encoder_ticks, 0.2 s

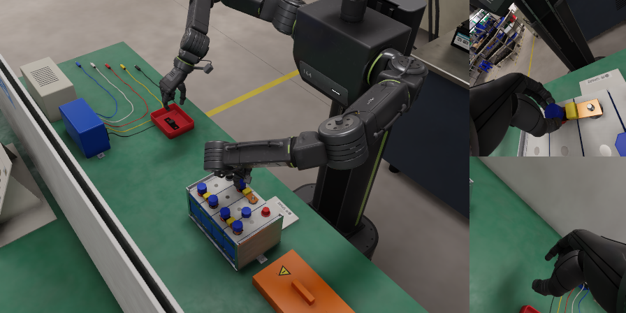R joints 113 77 -121 129 -124 59 -118, 467 -285 216, 0 0 -100, 100 1 0, 22, tips 12 15 105, 13 63 105, 5 36 62, -8 34 55, -18 33 50. L joints 94 19 -114 76 137 -79 -112, 462 48 152, 0 0 -100, 91 42 0, 20, tips 14 -23 104, 20 -56 105, 5 -55 105, -8 -36 47, -18 -35 43. Torso joints 711. Base. Camera 959 684 1055, -42 -57 -71, -80 60 0
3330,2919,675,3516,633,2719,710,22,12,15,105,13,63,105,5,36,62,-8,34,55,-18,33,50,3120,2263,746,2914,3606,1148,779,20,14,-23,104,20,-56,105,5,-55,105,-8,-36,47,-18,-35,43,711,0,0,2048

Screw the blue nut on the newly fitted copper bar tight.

3334,2920,678,3517,639,2722,707,22,12,15,105,12,63,105,5,36,62,-8,34,56,-17,33,49,3141,2237,714,2897,3629,1129,724,5,13,-37,100,19,-49,103,5,-50,103,-9,-36,47,-18,-35,43,709,0,0,2048
